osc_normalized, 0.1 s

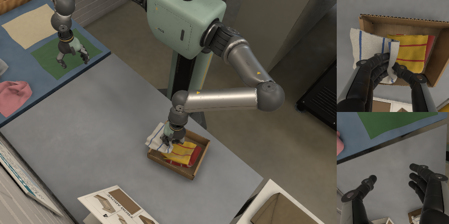R 464 -296 194, 0 0 -100, -94 33 0, 76, tips 0 -47 145, 23 46 146, 0 46 146, -23 45 147. L 441 276 96, 0 0 -100, -20 98 0, 0, tips 0 6 143, 23 -13 147, 0 -11 148, -23 -13 147. Base. Camera 903 499 1202, -44 -26 -86, -62 78 8

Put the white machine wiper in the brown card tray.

[0.000, 0.000, 0.000, 0.000, 0.000, 0.000, -0.19, 0.000, 0.000, 0.000, 0.000, 0.000, 0.000, 0.000, 0.000, 0.000, 0.000, 0.000, 0.000, -0.003, 0.011, -0.033, 0.000, 0.000, 0.000, 1.00, 0.000, 0.000, 0.000, 0.000, 0.000, 0.000, 0.000, 0.000, 0.000, 0.000, 0.000, 0.000, 0.000, 0.000, 0.000]
